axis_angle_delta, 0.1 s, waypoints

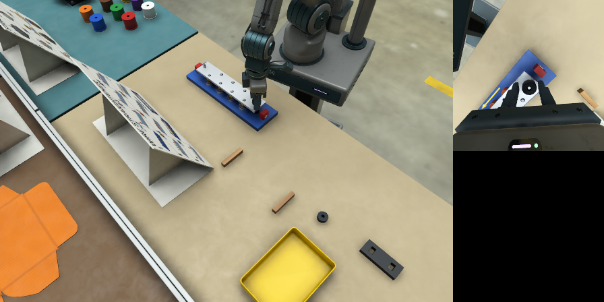R 385 -11 68, -1 0 -100, 84 55 -1, 40. Base. Camera 1035 323 883, -45 -32 -83, -53 85 -4

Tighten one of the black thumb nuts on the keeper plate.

position: 0.0 0.1 0.0; rotation: 0.01 0.00 1.00 16.5
base: 0.0 0.0 0.0
